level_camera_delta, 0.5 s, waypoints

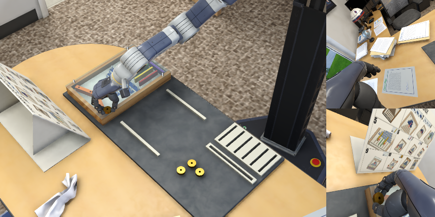R -238 1119 968, 1 100 0, -100 1 0, 19, tips 15 29 124, 25 62 126, 6 63 125, -10 43 56, -22 42 51. L 496 776 639, 0 100 0, 58 0 82, 96, tips 15 12 123, 21 -106 124, 4 -106 125, -13 -107 122, -28 -104 102. Base. Camera 1189, -3 76 65, 100 4 0

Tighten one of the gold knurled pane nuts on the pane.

R498500500501627500485t502515496i498491497m500492497r500500500l501499501 B500500500
